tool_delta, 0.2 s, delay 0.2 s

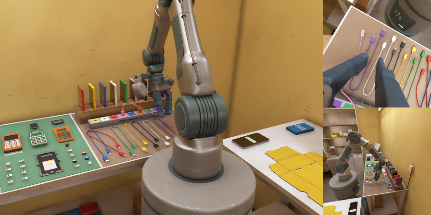R 16 543 1206, 18 92 -34, -80 -6 -60, 24. Base. Camera 622, 1 39 92, 100 -3 0

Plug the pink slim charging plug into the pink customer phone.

R542467510502535498500 B500500500
